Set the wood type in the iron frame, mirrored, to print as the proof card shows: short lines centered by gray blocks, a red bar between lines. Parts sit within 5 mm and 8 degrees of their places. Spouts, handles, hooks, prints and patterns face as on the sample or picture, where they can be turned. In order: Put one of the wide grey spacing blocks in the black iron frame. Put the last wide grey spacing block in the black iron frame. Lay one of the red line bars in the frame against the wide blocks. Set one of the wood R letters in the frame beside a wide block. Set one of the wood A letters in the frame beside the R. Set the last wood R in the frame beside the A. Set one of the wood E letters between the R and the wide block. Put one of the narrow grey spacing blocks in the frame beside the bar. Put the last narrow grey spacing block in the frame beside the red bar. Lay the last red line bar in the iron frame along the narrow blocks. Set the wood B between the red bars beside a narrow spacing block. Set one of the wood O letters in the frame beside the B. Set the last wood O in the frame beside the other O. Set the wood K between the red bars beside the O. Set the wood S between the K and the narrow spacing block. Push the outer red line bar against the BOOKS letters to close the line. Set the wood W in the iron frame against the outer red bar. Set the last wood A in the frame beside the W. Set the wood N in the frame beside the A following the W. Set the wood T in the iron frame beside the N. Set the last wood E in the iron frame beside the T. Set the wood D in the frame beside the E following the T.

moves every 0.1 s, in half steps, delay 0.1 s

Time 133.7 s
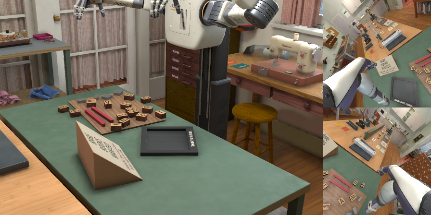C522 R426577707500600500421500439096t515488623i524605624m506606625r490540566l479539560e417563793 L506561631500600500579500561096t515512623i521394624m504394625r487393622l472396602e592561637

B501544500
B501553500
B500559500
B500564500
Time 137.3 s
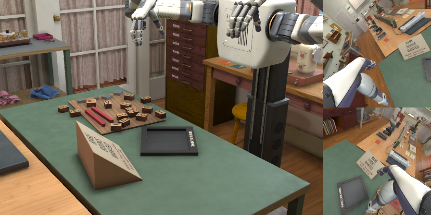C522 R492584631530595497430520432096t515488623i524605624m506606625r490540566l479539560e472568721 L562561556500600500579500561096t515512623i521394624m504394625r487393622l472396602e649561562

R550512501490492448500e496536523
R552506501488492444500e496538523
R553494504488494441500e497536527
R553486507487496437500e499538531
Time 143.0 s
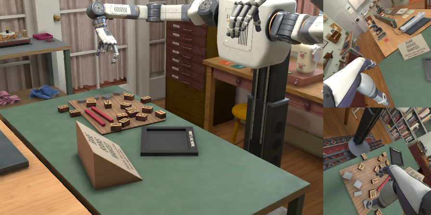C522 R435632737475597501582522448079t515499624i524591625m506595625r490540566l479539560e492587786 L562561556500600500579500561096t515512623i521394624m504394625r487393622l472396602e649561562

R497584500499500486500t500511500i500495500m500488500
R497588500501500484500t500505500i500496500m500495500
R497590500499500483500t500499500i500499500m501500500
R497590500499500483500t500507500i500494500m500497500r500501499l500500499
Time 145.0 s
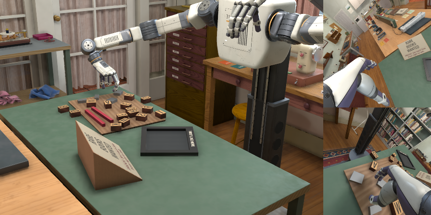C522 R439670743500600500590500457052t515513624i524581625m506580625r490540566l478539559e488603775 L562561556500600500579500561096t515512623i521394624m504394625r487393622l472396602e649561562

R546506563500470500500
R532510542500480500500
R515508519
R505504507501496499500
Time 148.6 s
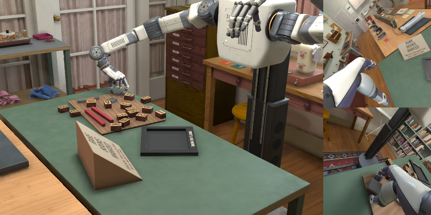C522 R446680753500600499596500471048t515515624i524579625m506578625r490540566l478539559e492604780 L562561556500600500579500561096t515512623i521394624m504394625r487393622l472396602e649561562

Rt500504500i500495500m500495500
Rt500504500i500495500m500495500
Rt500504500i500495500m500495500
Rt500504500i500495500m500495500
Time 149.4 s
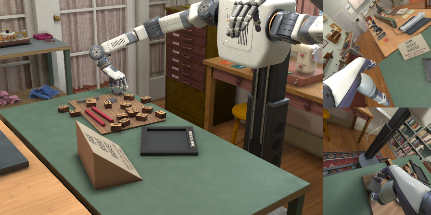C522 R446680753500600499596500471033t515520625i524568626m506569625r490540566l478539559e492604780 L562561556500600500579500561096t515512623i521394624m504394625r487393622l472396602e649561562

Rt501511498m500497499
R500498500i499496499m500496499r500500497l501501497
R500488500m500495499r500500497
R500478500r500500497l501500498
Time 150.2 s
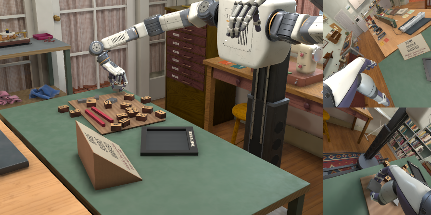C522 R446674753500600499596500471031t515523624i523569625m506569625r490540560l479540554e492601782 L562561556500600500579500561096t515512623i521394624m504394625r487393622l472396602e649561562

Rr500501497l500501498
hold
hold
R510496482500504500500r500501499l500501499
R521492462500508500500
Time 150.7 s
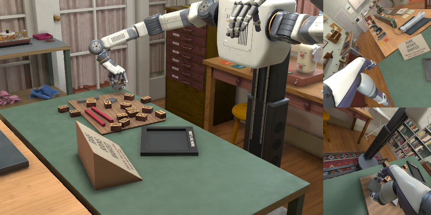C522 R446673753500600499596500471031t515523624i523569625m506569625r490541557l478541552e492600782 L562561556500600500579500561096t515512623i521394624m504394625r487393622l472396602e649561562

R533492439500516500500
R542494420500520500500r499501499l500500499
R554494398500526500500
R560494385500528500500
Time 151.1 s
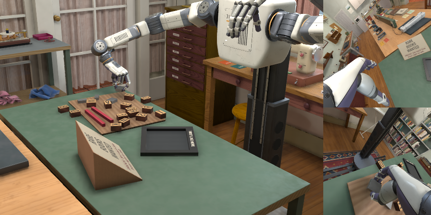C522 R452672742500600499593500463031t515523624i523569625m506569625r490542556l478542551e494599784 L562561556500600500579500561096t515512623i521394624m504394625r487393622l472396602e649561562

R565496379500530500500
R565498376499530499500e500510494
R565498376499532499500e497514489
R567498374497532500500
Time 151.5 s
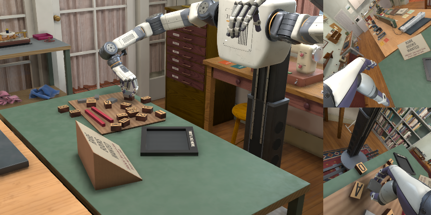C522 R464671719500600500584500446031t515523624i523569625m506569625r490542556l478542551e495600785 L562561556500600500579500561096t515512623i521394624m504394625r487393622l472396602e649561562

R565498376499532501500
R565498376499532501500
R565500373499530499500
R565500376499530499500
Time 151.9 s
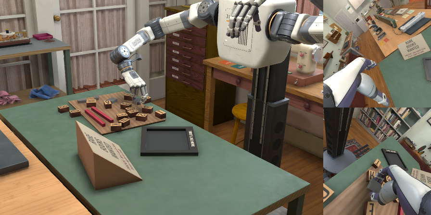C522 R478671692499600500568501427031t515523624i523569625m506569625r490542556l478542551e493609778 L562561556500600500579500561096t515512623i521394624m504394625r487393622l472396602e649561562

R564500377499530499500
R565500376499532501500
R565500376499532501500e489550423
R567500374500532500500
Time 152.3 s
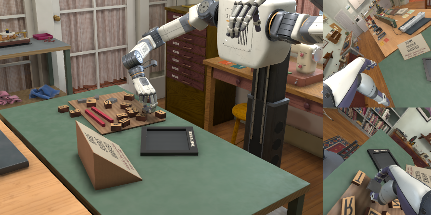C522 R489671671500600500554500416031t515523624i523569625m506569625r490542556l478542551e491617768 L562561556500600500579500561096t515512623i521394624m504394625r487393622l472396602e649561562

R565502376499530499500
R565504379499530499500
R565504379499532501500
R565504379500532500500
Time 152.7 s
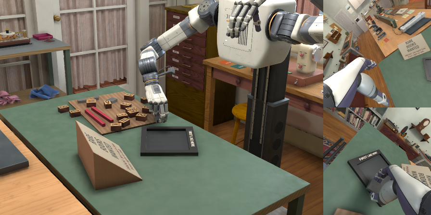C522 R503672643500600500534500406031t515523624i523569625m506569625r490542556l478542551e491630744 L562561556500600500579500561096t515512623i521394624m504394625r487393622l472396602e649561562

R564504377500532500500
R561506383500530500500
R555504396499526501500
R545504417499522501500
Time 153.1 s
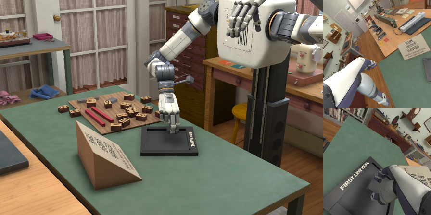C522 R514672623500600500516500401031t515523624i523569625m506569625r490542556l478542551e497637726 L562561556500600500579500561096t515512623i521394624m504394625r487393622l472396602e649561562

R531502442499516501500
R521502462500510500500
R510500482
R503500494
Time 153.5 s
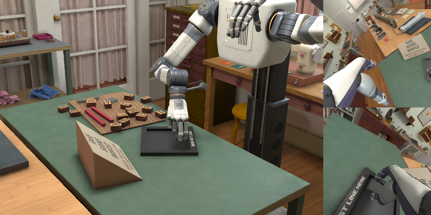C522 R521673609500600500504500400031t515523624i523569625m506569625r490542556l478542551e503640713 L562561556500600500579500561096t515512623i521394624m504394625r487393622l472396602e649561562

hold
R499500501499500501500
hold
hold
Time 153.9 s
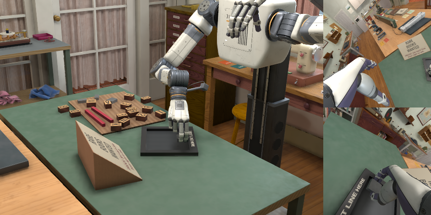C522 R522673609499600500504500400031t515523624i523569625m506569625r490542556l478542551e503640712 L562561556500600500579500561096t515512623i521394624m504394625r487393622l472396602e649561562

hold
R499514501
R497528500501500499500
R497536500
R499530499
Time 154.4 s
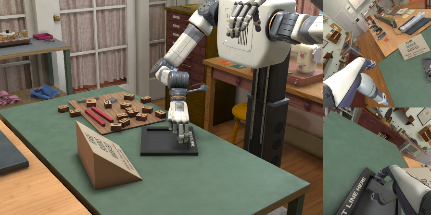C522 R521675609499600500504500400031t515523624i523569625m506569625r490542556l478542551e504641713 L562561556500600500579500561096t515512623i521394624m504394625r487393622l472396602e649561562

R500524500
R500516500t500506499i500497499m500496498r500501500
R500510500t500502500i500499500m500499500r500501500
Rt500499500i500501500m500501500r500499500
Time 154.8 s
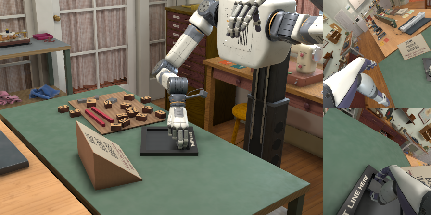C522 R521681609500600500504500400031t515522624i524569625m507569625r490542556l478542551e505642713 L562561556500600500579500561096t515512623i521394624m504394625r487393622l472396602e649561562

Rt500497500i500504500m500504500r500499500
Rt500497500
hold
Rt500499500
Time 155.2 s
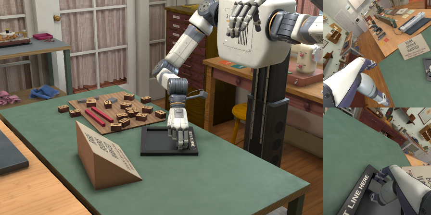C522 R521681609500600500504500400037t515520624i524572625m507571625r490542556l478542551e505642713 L562561556500600500579500561096t515512623i521394624m504394625r487393622l472396602e649561562

Rm500502501
R500500500497498500500t500501500
R500496503487498499500
R499492504476500497500
R499490504467500498500i500501500m500502500r500499502l500499501
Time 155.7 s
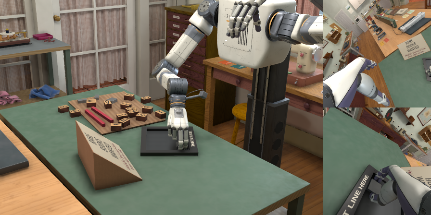C522 R521681609500600497504497400039t515519624i524573625m507573626r490542556l478542551e505642715 L562561556500600500579500561096t515512623i521394624m504394625r487393622l472396602e649561562

R500490500469500499500m500501499r500498503
R501494484479500500500
R502498467l501500501
R501500463r500500502l501500501
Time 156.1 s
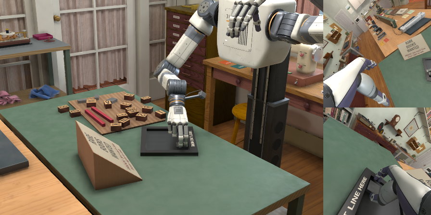C522 R521679608501598478504478402040t515519624i524574625m507575625r490540558l478541552e507645722 L562561556500600500579500561096t515512623i521394624m504394625r487393622l472396602e649561562

R501500472l501500502
R499500486
R500500497r500501501
R499500504l500500502
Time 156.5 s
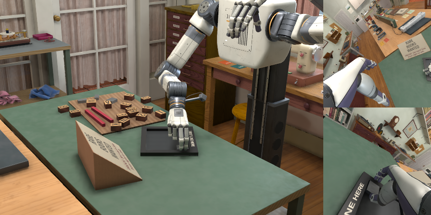C522 R522679602501597478504478403042t515517625i524574625m507575625r490540560l478541553e508645718 L562561556500600500579500561096t515512623i521394624m504394625r487393622l472396602e649561562

R499500504
R499500504l500499501
hold
hold
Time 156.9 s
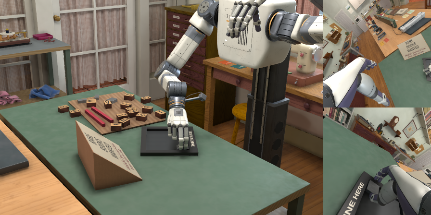C522 R521679603501597477504477403040t515519624i524574625m507575625r490541561l478540555e508645719 L562561556500600500579500561096t515512623i521394624m504394625r487393622l472396602e649561562

hold
Rr500500502l501500502
Rl501499502
Rl501499503
Rr500500502l500500502
Rr500500502l500500502
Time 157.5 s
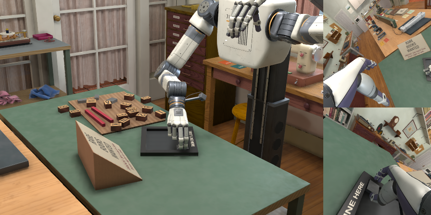C522 R521679603501597477504477403040t515519624i524574625m507575625r490541563l479539558e508645719 L562561556500600500579500561096t515512623i521394624m504394625r487393622l472396602e649561562

Rr500500502
hold
R501496499506500500500r500499501
R500486497516500501500
R500474494526500501500
R500464494531500501500
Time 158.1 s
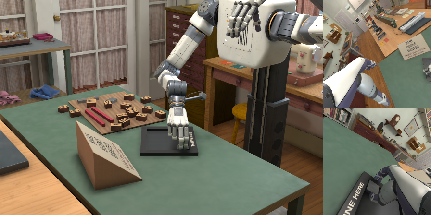C522 R521678603501598481504481402040t515520624i524574625m507575625r490540566l479539559e507644716 L562561556500600500579500561096t515512623i521394624m504394625r487393622l472396602e649561562

R496464502528498501500t500497500i500504500m500503500
R486474519517496502500
R473484543507492501500i500503500
R460488563500486500500
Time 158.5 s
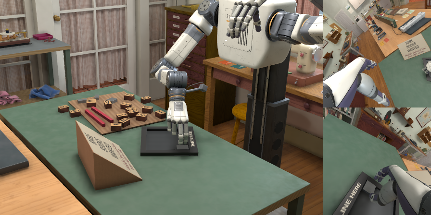C522 R520671605500600499506499400045t515517624i524577625m507577625r490540566l479539559e502638711 L562561556500600500579500561096t515512623i521394624m504394625r487393622l472396602e649561562

R447490581499482499500t500499500
R439492593500478500500
R434494602501478499500
R432494603501476499500
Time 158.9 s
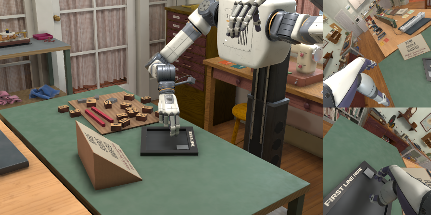C522 R509669621499600499519499402046t515516624i524577625m507577625r490540566l479539559e494634728 L562561556500600500579500561096t515512623i521394624m504394625r487393622l472396602e649561562

R432496603501476499500
R432496603500476500500
R431498602500478500500
R429498603500476500500
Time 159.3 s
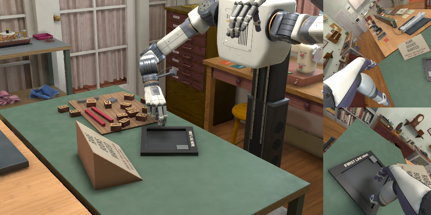C522 R498669639500600499532499405046t515516624i524577625m507577625r490540566l479539559e490629743 L562561556500600500579500561096t515512623i521394624m504394625r487393622l472396602e649561562

R431500604503476500500
R432500606503476500500
R431500604501476499500
R429500603500476500500
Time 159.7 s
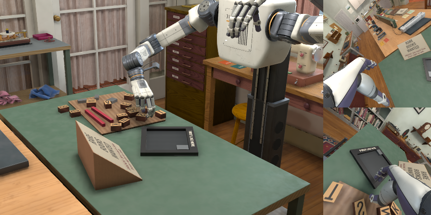C522 R484668660500600499547499412046t515516624i524577625m507577625r490540566l479539559e489620759 L562561556500600500579500561096t515512623i521394624m504394625r487393622l472396602e649561562

R432502603500476500500
R432504603501476501500
R432506603501476501500
R432506603501476501500
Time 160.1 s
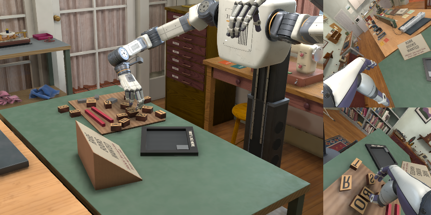C522 R469669683500600499562499421046t515516624i524577625m507577625r490540566l479539559e490612771 L562561556500600500579500561096t515512623i521394624m504394625r487393622l472396602e649561562

R431506604501476499500e498472520
R432506603501476499500
R432508603501476501500
R432508600501478501500
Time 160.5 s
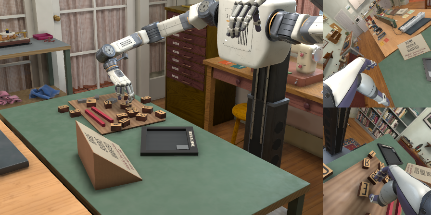C522 R457670701501600499572499431046t515516624i524577625m507577625r490540566l479539559e490608774 L562561556500600500579500561096t515512623i521394624m504394625r487393622l472396602e649561562

R437506594501480501500
R448506579501482501500
R461504559501486501500
R474504538503490500500
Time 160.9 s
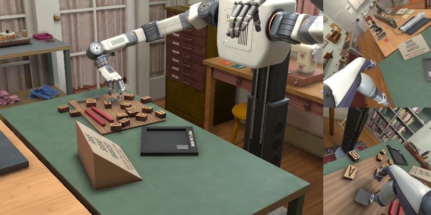C522 R444671721500600499582500443046t515516624i524577625m507577625r490540566l479539559e488607772 L562561556500600500579500561096t515512623i521394624m504394625r487393622l472396602e649561562

R484502524503494500500
hold
hold
R500500500500500500500
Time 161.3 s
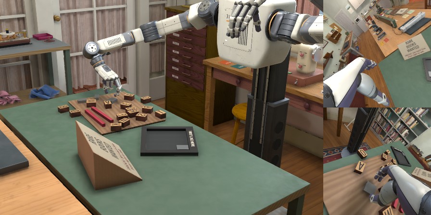C522 R441671725500600500584500446046t515516624i524577625m507577625r490540566l479539559e488607771 L562561556500600500579500561096t515512623i521394624m504394625r487393622l472396602e649561562

hold
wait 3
R500510500
R500522500500498500500
R501532499
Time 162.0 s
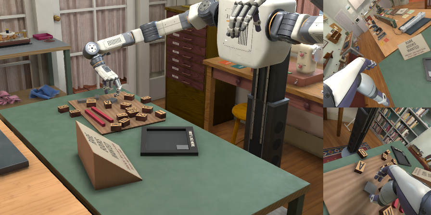C522 R441673725500600500584500446046t515516624i524577625m507577625r490540566l479539559e488608770 L562561556500600500579500561096t515512623i521394624m504394625r487393622l472396602e649561562

R501534499
R500530500
R500522500
R500514500
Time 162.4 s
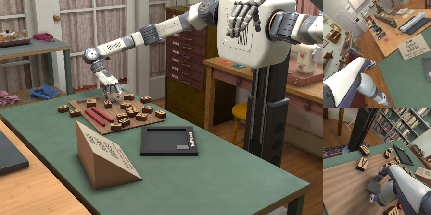C522 R441678725500600500584500446046t515516624i524577625m507577625r490540566l479539559e488610769 L562561556500600500579500561096t515512623i521394624m504394625r487393622l472396602e649561562

R500508500
hold
hold
Rt500505500i500496500m500495500
hold
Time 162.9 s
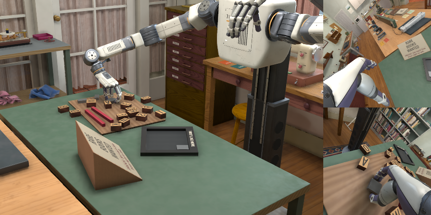C522 R441680725500600500584500446046t515516624i524577625m507577625r490540566l479539559e488611768 L562561556500600500579500561096t515512623i521394624m504394625r487393622l472396602e649561562

Rt500505500i500496500
Rt500504500i500496500m500495500
Rt500504500i500496500
Rt500504500i500496500m500495500
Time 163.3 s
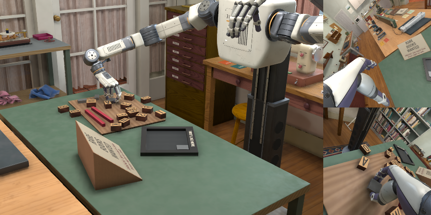C522 R441680725500600500584500446036t515522624i524573625m507572625r490540566l479539559e488611768 L562561556500600500579500561096t515512623i521394624m504394625r487393622l472396602e649561562

Rt500499500i500496500m500501500
Rt500502499i499500500m500499500
Rt500507499i500499500m500497499r500501499l500501499
Rt501511498i500498499m499495499r500500497l501500497
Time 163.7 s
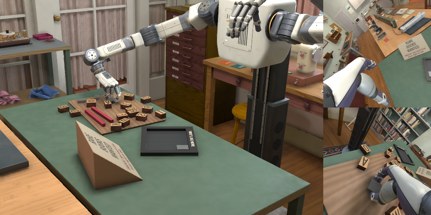C522 R441680725500600500584500446034t515521625i524570625m507571625r490540566l479539559e488611768 L562561556500600500579500561096t515512623i521394624m504394625r487393622l472396602e649561562

Ri500497499l501501497
R500490500i499496499r500500497
R500478500r500500497l501501498
R500466500t500508498l500500498
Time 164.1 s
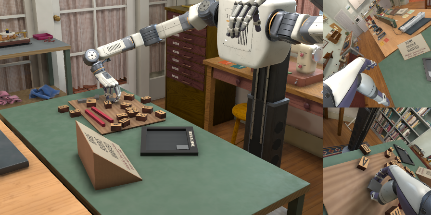C522 R441680725500600500584500446031t515524624i524571625m506570625r490540563l479540556e488611768 L562561556500600500579500561096t515512623i521394624m504394625r487393622l472396602e649561562

R501462499r500500497l500500498
R500472500
Rr500501497l500501498
R500498500
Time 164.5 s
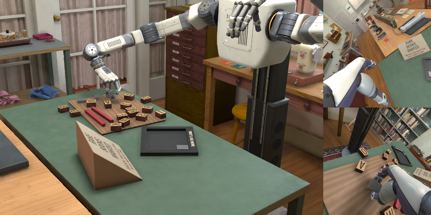C522 R441673725500600500584500446031t515524624i523571625m506570625r490540560l479540554e488608770 L562561556500600500579500561096t515512623i521394624m504394625r487393622l472396602e649561562

hold
Rr500501498l500501498
R508498494500502500500
R519494482500506500500e505490515
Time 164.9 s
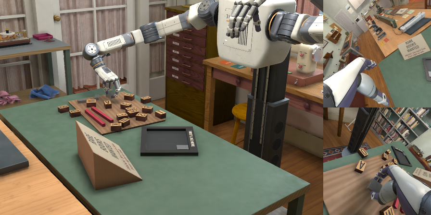C522 R442673724500600500584500446031t515524624i523570625m506570625r490541557l478541551e488608771 L562561556500600500579500561096t515512623i521394624m504394625r487393622l472396602e649561562

R532492464500512500500t500508499r499501499
R547492448500516500500
R561492431500520500500
R573494421499524501500
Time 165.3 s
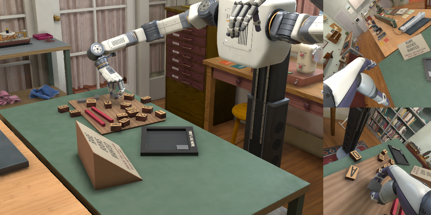C522 R450671715500600500578500438031t515524624i523570625m506570625r490542556l478542551e490607775 L562561556500600500579500561096t515512623i521394624m504394625r487393622l472396602e649561562

R580496413499528501500
R584496409499528499500
R581496409499528499500
R581498409499528499500e501508499
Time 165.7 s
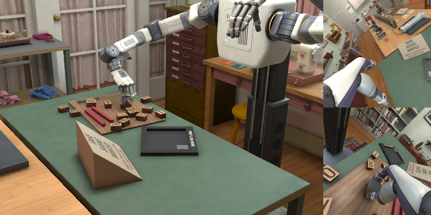C522 R466671698500600500566500425031t515524624i523570625m506570625r490542556l478542551e493608778 L562561556500600500579500561096t515512623i521394624m504394625r487393622l472396602e649561562

R581500409500528500500
R581498409500528500500
R583498408497528500500
R583498410497528500500
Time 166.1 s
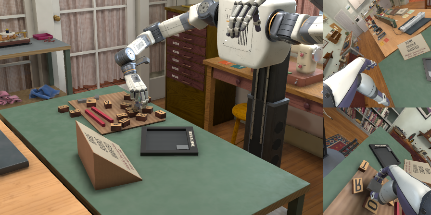C522 R480671682500600501552501415031t515524624i523570625m506570625r490542556l478542551e492610776 L562561556500600500579500561096t515512623i521394624m504394625r487393622l472396602e648561562

R583500410499528499500t499508498m501495498r500501500
R580500410500528500500
R581500409500528500500
R583500410500528500500
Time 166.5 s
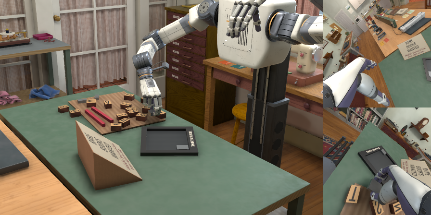C522 R496671664500600500536501407031t514523624i523570625m507570625r490543556l478542551e492618768 L562561556500600500579500561096t515512623i521394624m504394625r487393622l472396602e648561562

R581502409499528499500
R580502410500528500500
R572504419500526500500
R563504433499522501500
